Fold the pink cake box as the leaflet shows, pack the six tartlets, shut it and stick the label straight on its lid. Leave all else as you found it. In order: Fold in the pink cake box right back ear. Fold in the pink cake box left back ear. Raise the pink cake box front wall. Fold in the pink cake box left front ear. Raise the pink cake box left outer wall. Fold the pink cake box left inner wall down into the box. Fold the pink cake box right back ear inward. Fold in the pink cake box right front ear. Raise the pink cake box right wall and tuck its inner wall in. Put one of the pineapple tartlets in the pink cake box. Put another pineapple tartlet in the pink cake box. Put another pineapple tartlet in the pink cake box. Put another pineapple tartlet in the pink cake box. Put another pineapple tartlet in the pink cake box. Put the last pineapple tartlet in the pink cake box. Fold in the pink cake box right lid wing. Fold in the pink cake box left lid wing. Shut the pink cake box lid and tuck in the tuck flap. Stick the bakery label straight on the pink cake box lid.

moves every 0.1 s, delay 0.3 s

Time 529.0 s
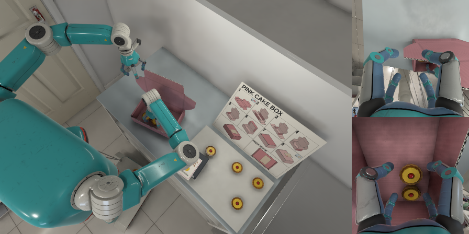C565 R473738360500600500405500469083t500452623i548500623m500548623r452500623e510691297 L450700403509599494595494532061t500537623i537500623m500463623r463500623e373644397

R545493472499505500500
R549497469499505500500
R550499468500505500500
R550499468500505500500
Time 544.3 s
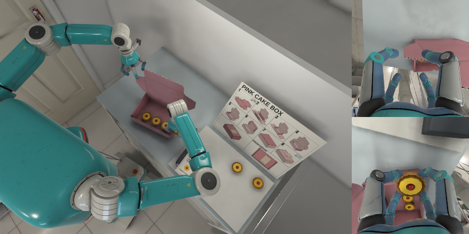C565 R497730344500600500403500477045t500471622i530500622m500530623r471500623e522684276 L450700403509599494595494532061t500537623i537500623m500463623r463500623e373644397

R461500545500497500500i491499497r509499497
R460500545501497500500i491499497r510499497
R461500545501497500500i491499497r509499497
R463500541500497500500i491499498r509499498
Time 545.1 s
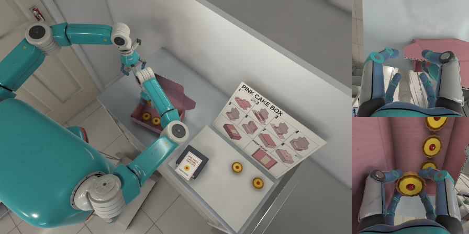C565 R465731381500600499405500469045t500471622i530500622m500530623r471500623e496684316 L450700403509599494595494532061t500537623i537500623m500463623r463500623e373644397

Ri490498498r510498497
Ri490498497r510498497
R500508498i490498497r510498497
R500525497i490498497r510498497
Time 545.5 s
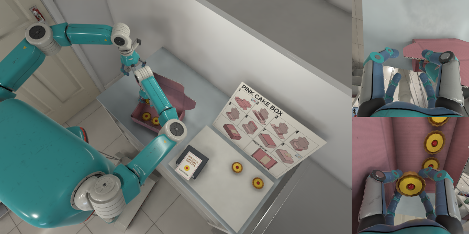C565 R465731381500600500405500469045t500471622i530500623m500530623r471500623e496684316 L450700403509599494595494532061t500537623i537500623m500463623r463500623e373644397

R499538497i490498497r510498497
R499541498i490498497r510498497
R499533498i490498497r510498497
R500520498i490498497r510498497
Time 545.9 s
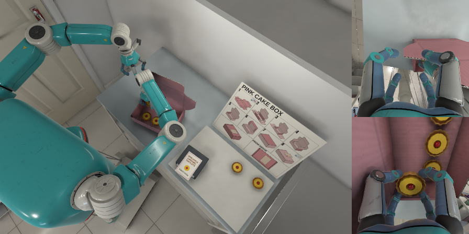C565 R465741380500600500405500469045t500471622i530500623m500530623r471500623e495689314 L450700403509599494595494532061t500537623i537500623m500463623r463500623e373644397

R499510499i490498497r510498497
Ri490498497r510498497
Ri490498497r510498497
Ri490498497r510498497
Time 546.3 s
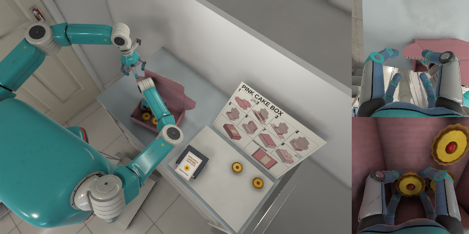C565 R465752380500600500405500469045t500471622i530500623m500530623r471500623e493694313 L450700403509599494595494532061t500537623i537500623m500463623r463500623e373644397

Ri490498497r510498497
Rt500503500i495499499m500495499r505499499
Rt500500501i499500500m500499500r501500500
Rt500499500i501500500m500501500r498500500
Rt500498499i503500500m500503500r497500500
Rt500496499i504500500m500504500r496500500
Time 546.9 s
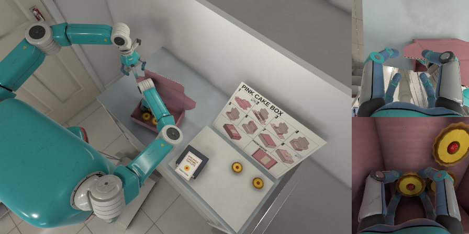C565 R465752380500600500405500469046t500470623i530500623m500530623r471500623e493694313 L450700403509599494595494532061t500537623i537500623m500463623r463500623e373644397

Rt500491500i508500500m500508500r492500500
Rt500484501i516500500m500515500r484500500
Rm500514500
Rt500488500
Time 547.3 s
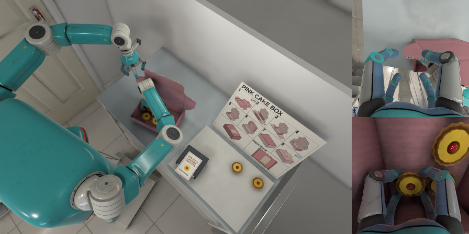C565 R465752380500600500405500469053t500467622i533500623m500534623r467500623e493694313 L450700403509599494595494532061t500537623i537500623m500463623r463500623e373644397

Rt500492500m500507500r495500500
Rr497500500
Rt500497499m500504499
Rr499500500
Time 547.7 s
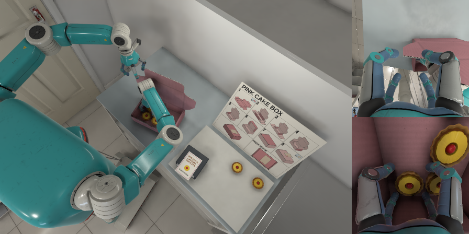C565 R465752380500600500405500469082t500451623i547500623m500547623r453500623e493694313 L450700403509599494595494532061t500537623i537500623m500463623r463500623e373644397

Rt500500499i499500500m500500499r502500500
R500482500t500506500i493500500m500493500r508500500
R500456500t500511500i488500499m500487500r513500499
R504443497t500509500i491500499r509500499
R512448490500501500500t500498500i506500500m500504500r494500500
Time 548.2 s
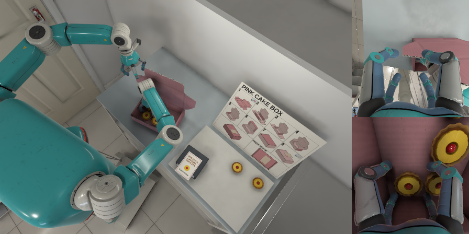C565 R465752380500600500405500469088t500448623i548500623m500550623r452500623e494693313 L450700403509599494595494532061t500537623i537500623m500463623r463500623e373644397

R523463481500502500500
R536480471500502500500
R545491464499503500500
R550496461499504500500
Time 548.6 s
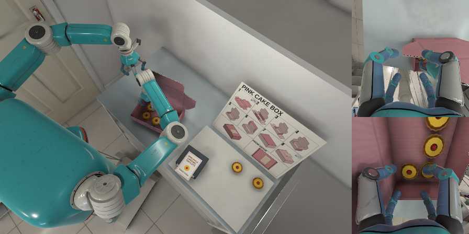C565 R469730378500600501405500470074t500455623i542500623m500542623r458500623e502684311 L450700403509599494595494532061t500537623i537500623m500463623r463500623e373644397

R551499460500504500500
R551499459500503500500
R552498459500503500500
R551498459499503500500
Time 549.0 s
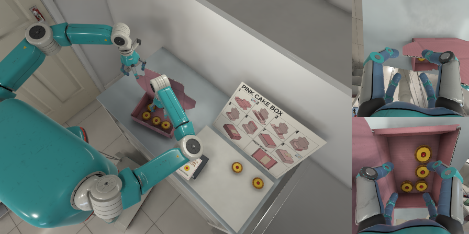C565 R489727362500600500403500475084t500451623i548500623m500548623r452500623e516683292 L450700403509599494595494532061t500537623i537500623m500463623r463500623e373644397

R551499459499504500500
R551499460500504500500
R551499460500503500500
R551499459500503499500
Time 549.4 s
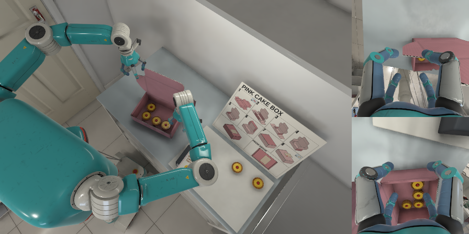C565 R513727344500600500402500480084t500451623i548500623m500549623r452500623e525679270 L450700403509599494595494532061t500537623i537500623m500463623r463500623e373644397

R551498458500504499500e503483465
R551498458499504500500e501483469
R550498459499503500500e500487477
R551498459500503500500e499489480
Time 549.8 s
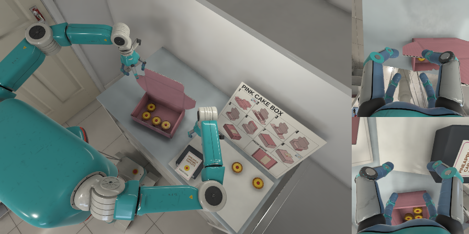C565 R535727327500600501401500485084t500451623i548500623m500549623r452500623e527673253 L450700403509599494595494532061t500537623i537500623m500463623r463500623e373644397

R549499460500504500500
R547502462500504499500
R540512467
R527527476499501500500
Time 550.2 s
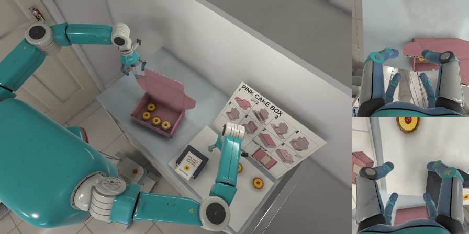C565 R559727310499600500400499490084t500451623i548500623m500549623r452500623e527668244 L450700403509599494595494532061t500537623i537500623m500463623r463500623e373644397

R515528486499501500500
R506513494
hold
hold
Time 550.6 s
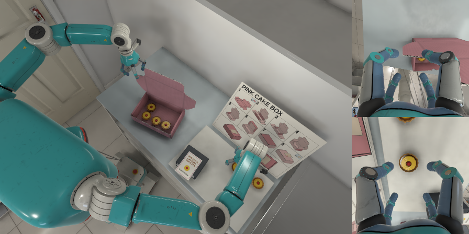C565 R574735298499600500400499494084t500451623i548500623m500549623r452500623e526672244 L450700403509599494595494532061t500537623i537500623m500463623r463500623e373644397

hold
R502514501t500509500i492500500m500491500r508500500
R503529502t500513500i488500500m500488500r512500500
R501532502t500512500i488500500m500488500r512500500
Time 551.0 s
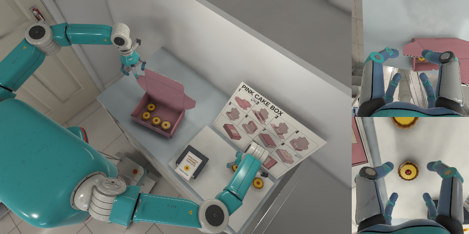C565 R575737297500600500400500494084t500451623i548500623m500549623r452500623e526672244 L450700403509599494595494532061t500537623i537500623m500463623r463500623e373644397

R500524500t500512500i488500500m500488500r512500500
R499512499t500511500i488500500m500488500r512500500
Rt500502499i496500499m500496499r504500499
Rt500505499i491500498m500491498r509500498
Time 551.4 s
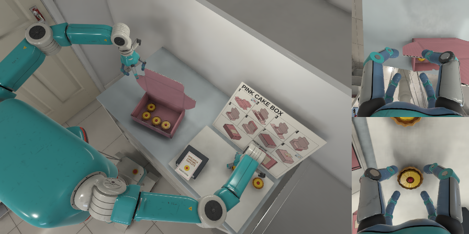C565 R576749298500600500400500494061t500463623i538500623m500538623r462500623e526679248 L450700403509599494595494532061t500537623i537500623m500463623r463500623e373644397

Rt500507497i489500496m500488496r511500496
Rt500508498m500489497
hold
hold
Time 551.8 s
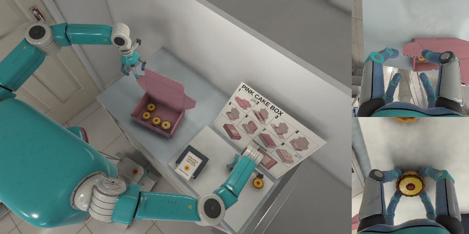C565 R576751298500600500400500494047t500470622i530500623m500531622r470500623e525680248 L450700403509599494595494532061t500537623i537500623m500463623r463500623e373644397

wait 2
R500497499
R500492499
R499485500
R499471501
R498459502
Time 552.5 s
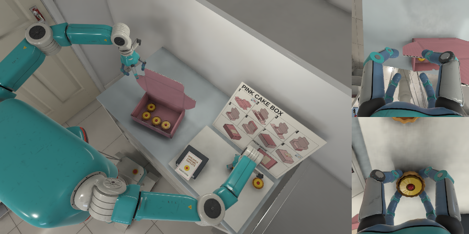C565 R576751298500600500400500494046t500471622i530500622m500530622r471500622e525679248 L450700403509599494595494532061t500537623i537500623m500463623r463500623e373644397

R491459507
R481466515500499500500
R469479525500497500500
R461490532500497500500e501496504
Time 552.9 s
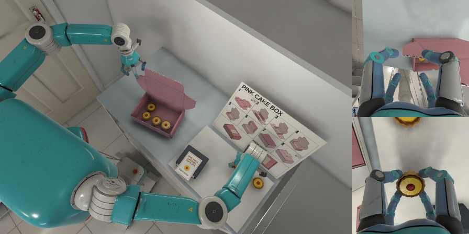C565 R575738299500600500400500494045t500471622i530500622m500530622r471500622e527673245 L450700403509599494595494532061t500537623i537500623m500463623r463500623e374644397

R456496536501497500500
R455497536501496501500
R453498537500496501500
R453498537500497500500
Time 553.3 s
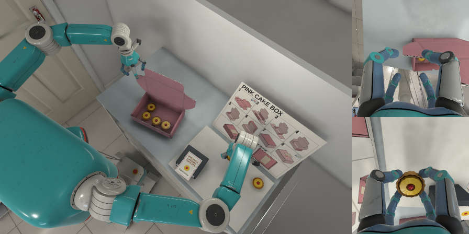C565 R561730310501600500400501491045t500471622i530500622m500530622r471500622e527671246 L450700403509599494595494532061t500537623i537500623m500463623r463500623e374644397

R453498537501497500500
R453498537501496501500
R454499537500496501500
R454499537500497500500
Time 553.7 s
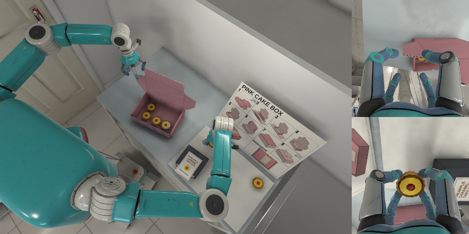C565 R540730326500600500401500485045t500471622i530500622m500530622r471500622e527675256 L450700403509599494595494532061t500537623i537500623m500463623r463500623e373644397

R454498536500497500500
R453498536501496500500
R453498536501496500500
R454498536500496500500
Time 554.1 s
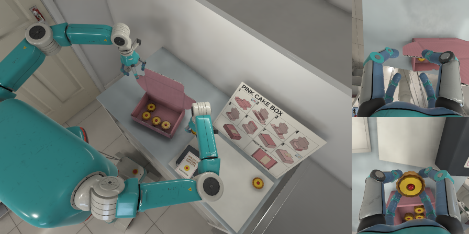C565 R519731343500600500402500480045t500471622i530500622m500530622r471500622e524681272 L450700403509599494595494532061t500537623i537500623m500463623r463500623e373644397

R454499536500497500500
R454499536500497500500
R452498536501496501500
R456498533501496500500
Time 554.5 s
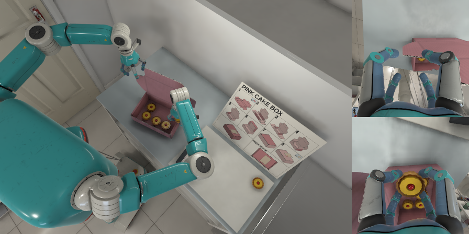C565 R499730359500600500404500474045t500471622i530500622m500530622r471500622e517684291 L450700403509599494595494532061t500537623i537500623m500463623r463500623e373644397

R474498520
R491499506
hold
hold
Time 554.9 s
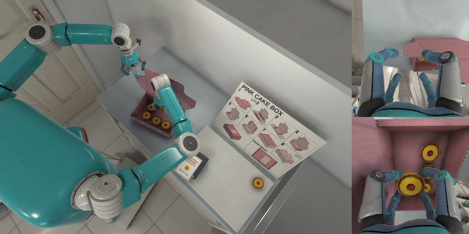C565 R480730374500600500405500469045t500471622i530500622m500530622r471500622e506685306 L450700403509599494595494532061t500537623i537500623m500463623r463500623e373644397

hold
hold
R500517500
R499535500500501500500
